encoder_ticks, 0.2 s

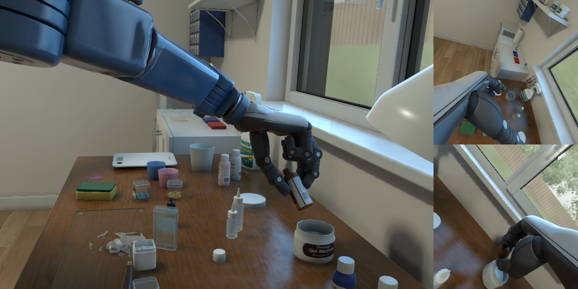R joints 84 21 -101 78 29 -57 70, 968 -49 137, 33 -17 -93, 94 18 30, 26, tips 21 43 176, 34 91 178, 8 88 178, -14 60 79, -31 59 72. L joints 130 62 -107 136 -108 101 8, 643 329 485, 79 -19 -58, 8 -91 41, 136, tips 21 15 175, 30 -148 177, 6 -149 178, -18 -150 173, -40 -147 146. Torso joints 348. Camera 633 -786 397, 21 95 -23, 98 -21 4
3005,2286,899,2938,2377,1394,2842,26,21,43,176,34,91,178,8,88,178,-14,60,79,-31,59,72,3525,2755,833,3591,816,3194,2141,136,21,15,175,30,-148,177,6,-149,178,-18,-150,173,-40,-147,146,348

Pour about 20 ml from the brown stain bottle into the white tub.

3026,2308,861,2923,2384,1458,2753,11,22,53,174,33,87,177,8,84,176,-14,60,80,-30,59,72,3527,2755,834,3590,819,3195,2139,136,21,15,175,30,-148,177,6,-149,178,-18,-150,173,-40,-147,146,346
